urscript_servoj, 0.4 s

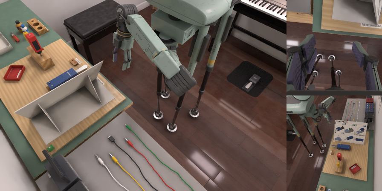R joints -51 110 38 138 54 108 80, 461 -93 229, 29 0 -96, 2 -100 0, 66. Torso joints 564. Base. Camera 901 464 941, -42 -39 -82, -67 74 -1
servoj([-0.8980, 1.9125, 0.6663, 2.4112, 0.9437, 1.8767, 1.3998])
rq_move(115)
set_torso([0.564])
set_base([0.000, 0.000, 0.0000])

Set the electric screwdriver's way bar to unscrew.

servoj([-0.8953, 1.9160, 0.6680, 2.4106, 0.9438, 1.8751, 1.3975])
set_base([0.003, -0.071, -0.0097])
